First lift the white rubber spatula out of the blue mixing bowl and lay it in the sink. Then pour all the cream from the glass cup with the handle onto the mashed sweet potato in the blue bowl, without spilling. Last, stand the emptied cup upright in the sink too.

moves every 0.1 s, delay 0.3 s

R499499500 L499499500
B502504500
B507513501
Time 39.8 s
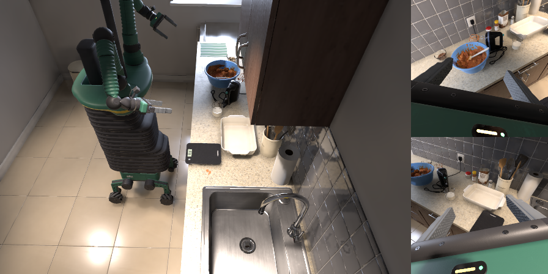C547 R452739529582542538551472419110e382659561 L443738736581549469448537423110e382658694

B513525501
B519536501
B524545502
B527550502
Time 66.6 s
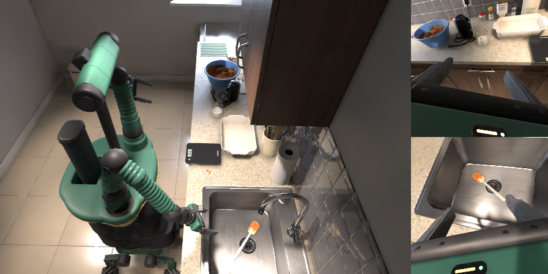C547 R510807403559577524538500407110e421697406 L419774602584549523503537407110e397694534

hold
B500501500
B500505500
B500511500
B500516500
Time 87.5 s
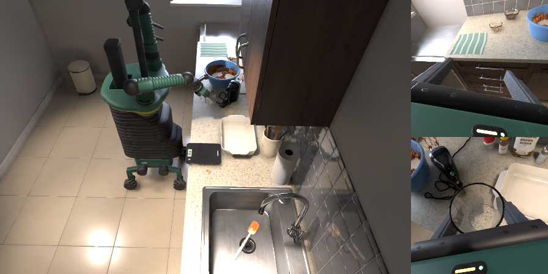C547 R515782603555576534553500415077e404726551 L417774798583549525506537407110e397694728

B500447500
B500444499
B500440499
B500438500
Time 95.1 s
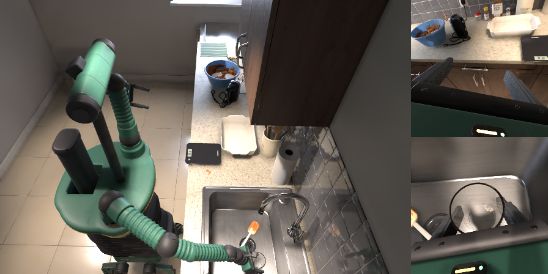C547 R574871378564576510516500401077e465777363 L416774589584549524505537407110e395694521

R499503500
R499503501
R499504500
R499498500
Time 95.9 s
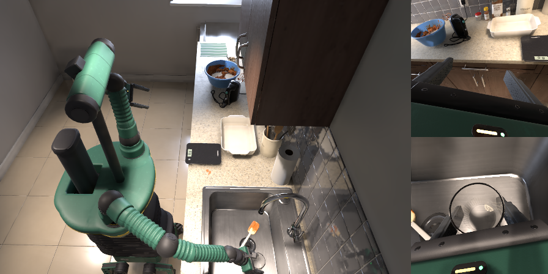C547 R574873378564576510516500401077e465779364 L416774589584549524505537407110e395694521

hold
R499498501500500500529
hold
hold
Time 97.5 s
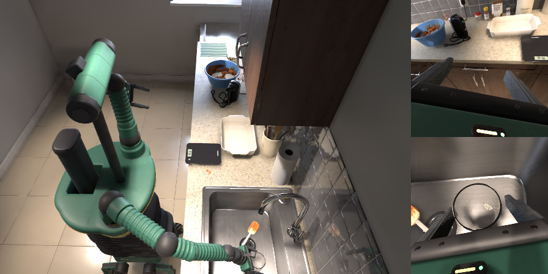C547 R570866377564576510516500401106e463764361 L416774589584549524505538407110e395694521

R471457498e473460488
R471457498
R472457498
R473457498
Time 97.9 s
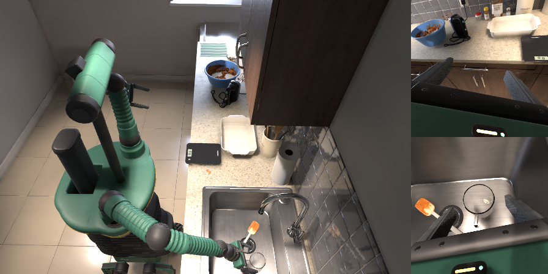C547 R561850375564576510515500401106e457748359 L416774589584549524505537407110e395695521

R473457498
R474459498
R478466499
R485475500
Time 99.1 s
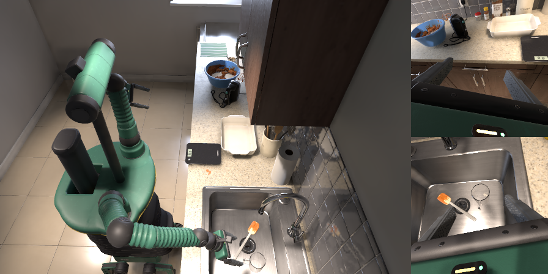C547 R540817373564576510516500401106e431724353 L416774589584549524505537407110e395694521

hold
hold
hold
hold
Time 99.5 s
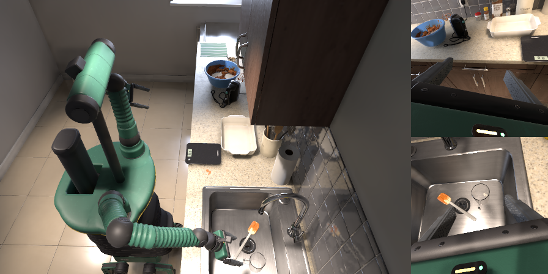C547 R540817372564576510516500401106e431724353 L416774589584549524505537407110e395694521

hold
hold
hold
hold
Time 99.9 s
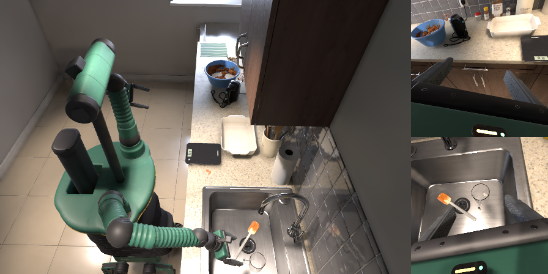C547 R540817372564576510516500401106e431724353 L416774589584549524505537407110e395694521

hold
hold
hold
hold
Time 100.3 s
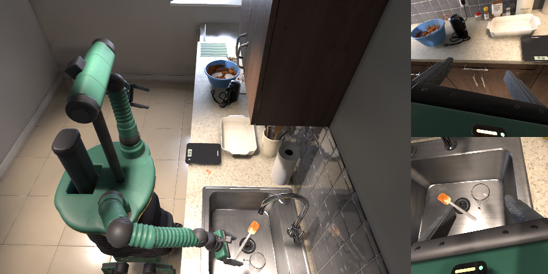C547 R540817373564576510516500401106e431724353 L416774589584549524505537407110e395694521

done
